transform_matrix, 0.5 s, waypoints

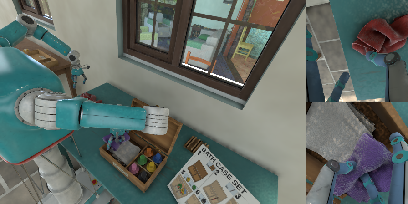R 291 -264 85, 1 1 -100, 1 100 1, 10, tips 0 -10 121, 75 0 122, 0 13 121, -76 0 122. L 446 327 154, 0 1 -100, 58 -82 -1, 45, tips 0 29 123, 95 0 110, 0 -29 123, -96 0 108. Base. Camera -80 -699 811, 67 42 -61, 59 -80 10
right matrix: -1.000 0.011 0.006 0.291 0.011 1.000 0.009 -0.264 -0.006 0.009 -1.000 0.085; gripper: 0.010; thumb: 0.000 -0.010 0.121; index: 0.075 0.000 0.122; middle: 0.000 0.013 0.121; ring: -0.076 0.000 0.122
left matrix: 0.817 0.577 -0.002 0.446 0.577 -0.817 0.008 0.327 0.003 -0.008 -1.000 0.154; gripper: 0.045; thumb: 0.000 0.029 0.123; index: 0.095 0.000 0.110; middle: 0.000 -0.029 0.123; ring: -0.096 0.000 0.108
base: 0.000 0.000 0.000

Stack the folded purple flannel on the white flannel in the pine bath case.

right matrix: -1.000 0.011 0.006 0.291 0.011 1.000 0.008 -0.290 -0.006 0.008 -1.000 0.071; gripper: 0.000; thumb: 0.000 0.008 0.109; middle: 0.000 -0.014 0.102
left thumb: 0.000 0.030 0.123; index: 0.097 0.000 0.108; ring: -0.095 0.000 0.109
